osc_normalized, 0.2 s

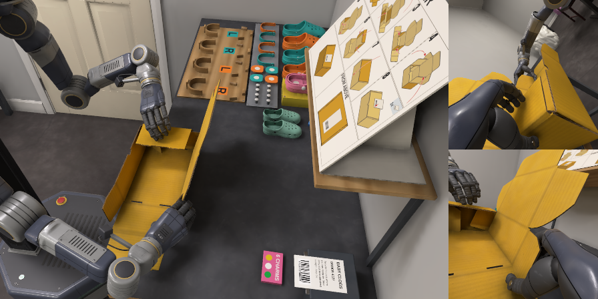R 579 -156 805, -2 70 -72, 61 58 54, 51, tips 25 22 123, 19 88 125, 4 87 125, -12 86 122, -27 86 110. L 492 86 876, 40 -32 -86, -4 93 -37, 63, tips 15 -8 125, 20 -87 125, 4 -85 125, -12 -79 122, -28 -81 109. Base. Camera 759 -646 1618, -6 68 -73, 99 12 2

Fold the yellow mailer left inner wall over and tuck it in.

[-0.013, 0.001, -0.004, -0.017, -0.064, 0.033, -0.20, 0.000, -0.018, -0.002, -0.003, 0.008, -0.004, 0.000, 0.000, 0.000, 0.000, 0.000, 0.000, 0.000, 0.000, 0.000, 0.000, 0.000, 0.000, 0.000, 0.000, 0.000, -0.26, 0.000, 0.000, 0.000, 0.000, 0.000, 0.000, 0.000, 0.000, 0.000, 0.000, 0.000, 0.000, 0.000, 0.000, 0.000, 0.000, 0.000, 0.000]
